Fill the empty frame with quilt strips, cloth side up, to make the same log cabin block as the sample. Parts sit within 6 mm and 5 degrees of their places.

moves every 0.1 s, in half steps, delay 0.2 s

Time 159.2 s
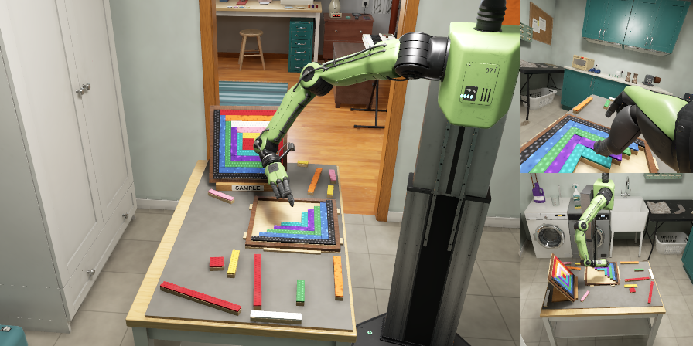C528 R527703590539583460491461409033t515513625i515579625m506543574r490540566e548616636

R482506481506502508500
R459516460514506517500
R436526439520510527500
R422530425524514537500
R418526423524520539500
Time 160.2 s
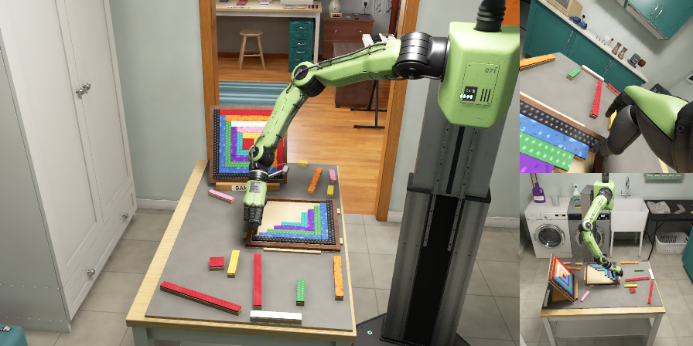C528 R497712566492598483479482404033t515513625i515579625m506543574r490540566e540614628

R439500447505558523500
R441502448501564516500
R446504452499568510500
R451506455501568502500
R459510460501568494500
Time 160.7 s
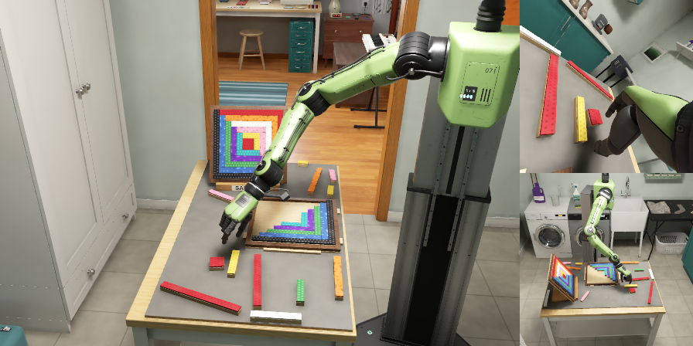C528 R479712552468595501436480426033t515513625i515579625m506543574r490540566e544627621

R467512464499566488500
R476512470499562484500
R482510476502556482500
R492506484502542484500
R498502489501528490500
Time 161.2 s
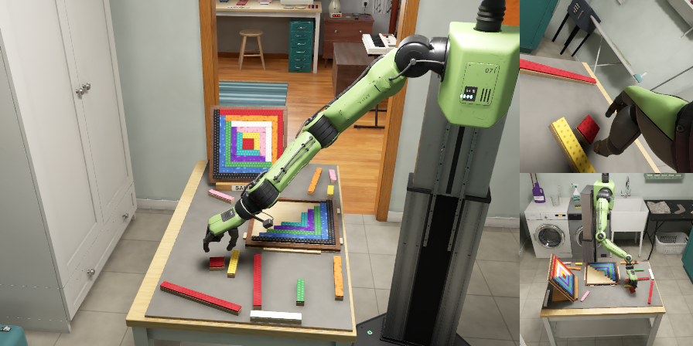C528 R470715544484597518403488477033t515513625i515579625m506543574r490540566e548644596

R499500498501514494500
hold
hold
hold
hold
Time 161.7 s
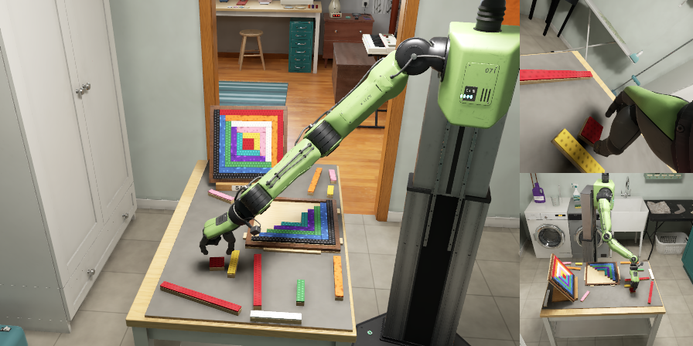C528 R470716542494598521400495494033t515513625i515579625m506543574r490540566e547645583

hold
hold
R500498500
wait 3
R496516498499500496500
R492532498500500493500
R494532499498500494500
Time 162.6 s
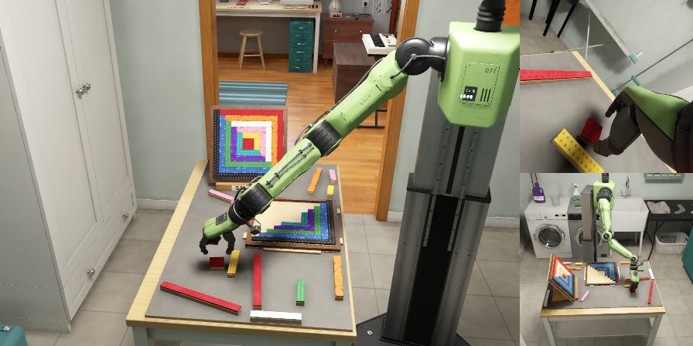C528 R470716542494598521400495494033t515513625i515579625m506543574r490540566e547645583

R497524499498500497500
R496516501
R491510501497500499500
R496510501497500499500
R502510499
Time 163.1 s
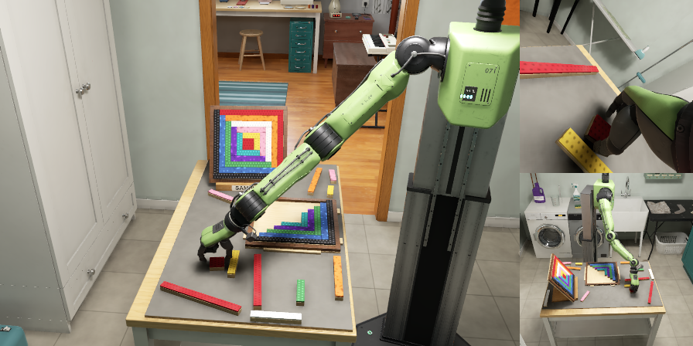C528 R468723542499598520400500494033t515513625i515579625m506543574r490540566e547644575

hold
hold
hold
hold
hold
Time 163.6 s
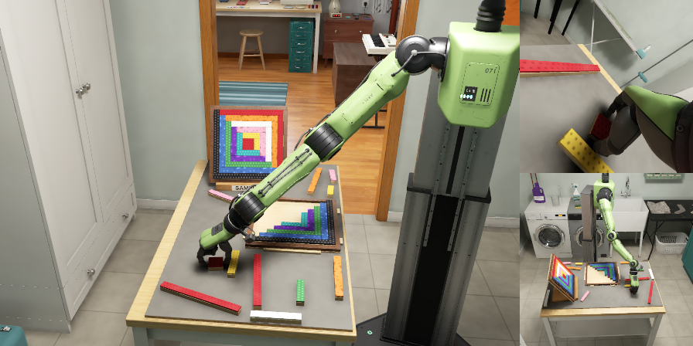C528 R468725542499598518400500494033t515513625i515579625m506543574r490540566e547643573

Rt500505500i500495500
hold
Rt500505500i500495500
Rt500504500i500495500
Rt500504500
Rt500504499
Rt501510498i501491498m500500497r500501498
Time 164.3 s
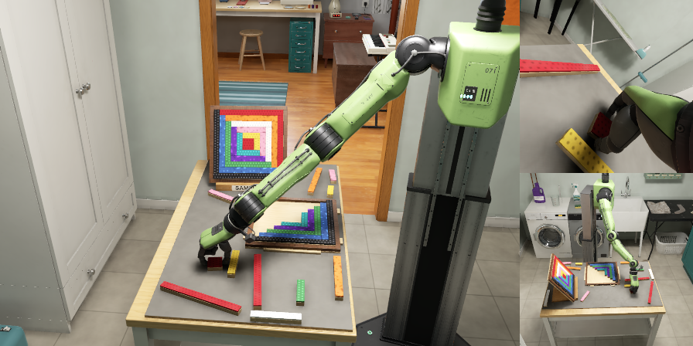C528 R468725542499598518400500494026t515518625i515574625m506543574r490540566e547643573

Rt501516496i502484496r500500497
R500492500t501516497i502483496m500500497r500500497
R500478500502500503500t501518496i502483496m500500497r500500497
R502462503502492511500m500500497r500500497
R507450507500474519500m500500497r500500497
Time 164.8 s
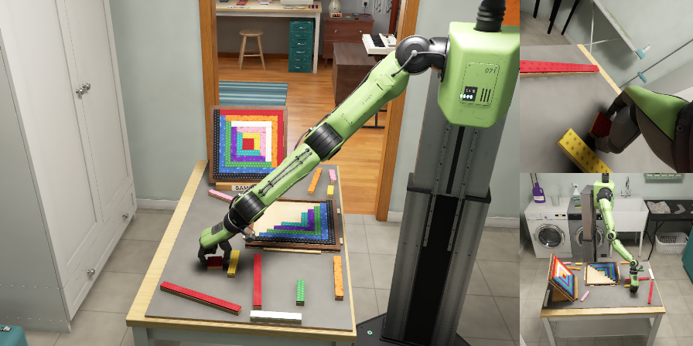C528 R468724542498598519400500494023t515519624i516573625m506543571r490540563e547643573

R519454514501454523500m500500497r500501497
R534466523501436523500
R553482530499426517500t501517497m500500497r500501497
R572494536498422508500
R582504541498422497500
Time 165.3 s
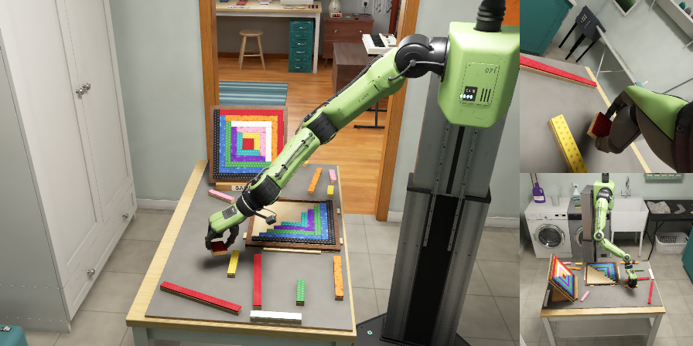C528 R472712546473595514412482456023t515520624i516573625m506544566r490541559e548643600

R589510547499426488500m500501498r500501499
R581508547499438484500
R560504537499456484500
R537502523499476488500
R515500509499490496500
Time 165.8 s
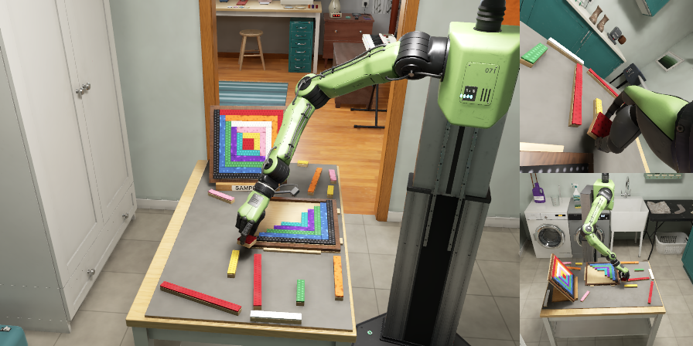C528 R492714555475597497452485413024t515520624i516573625m506544563r490542556e544623626

R504498502
hold
hold
B498500501
B491500504
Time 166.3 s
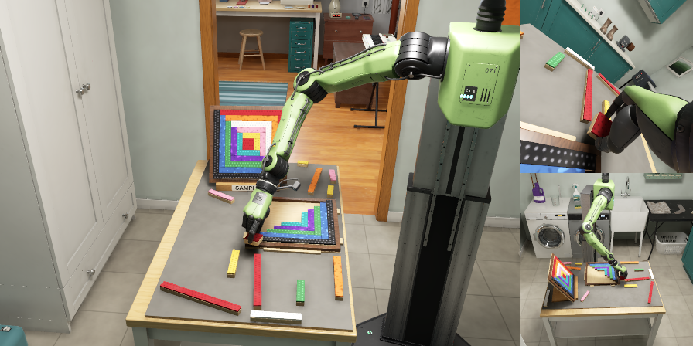C528 R497714558480598494462487409024t515520624i516573625m506545563r490543556e542619627

B481500509
B470500515
B461499519
B453499523
R503498501 B446499526
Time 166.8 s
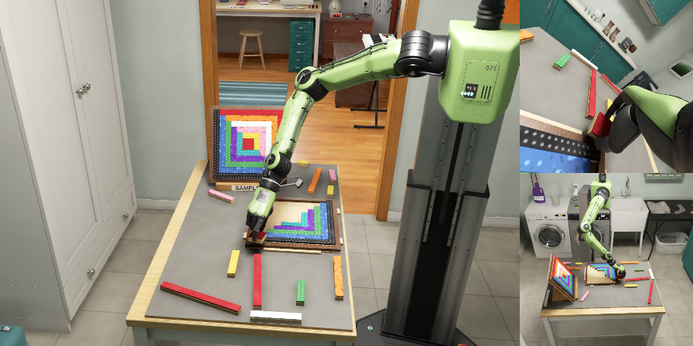C528 R501714562480598494465487407024t515520624i516573625m506545563r490543556e544619632

B440498529
B436498531
Rt502517496i501483496r500501499 B434498530
B434498530
B435498531
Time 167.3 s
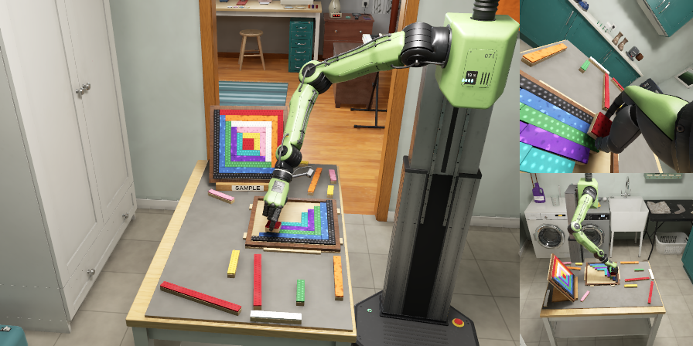C528 R513714577481598491475487404024t515520624i516573625m506545563r490543556e548619650

B439498529
B444498527
B450499523
B457499519
B466499516
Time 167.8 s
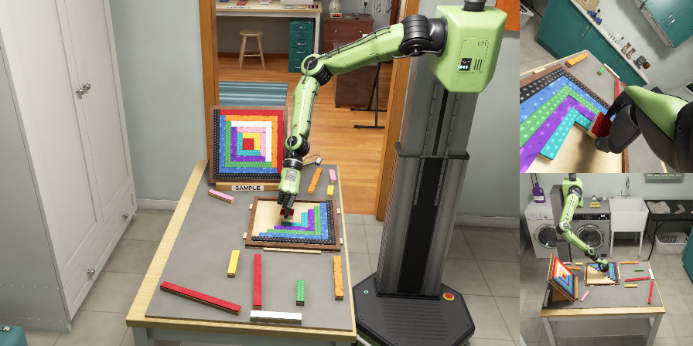C528 R525714594482598489486486402024t516520624i515573625m506545563r490544555e551619670

R499500498 B476499512
B486500505
hold
hold
R501500497500500500500
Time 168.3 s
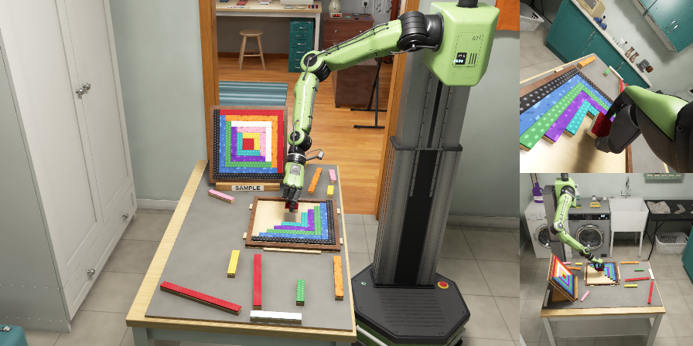C528 R528714602483598488490486401024t516520624i515573625m506545563r490544555e552619681

hold
hold
hold
hold
Rt500517497
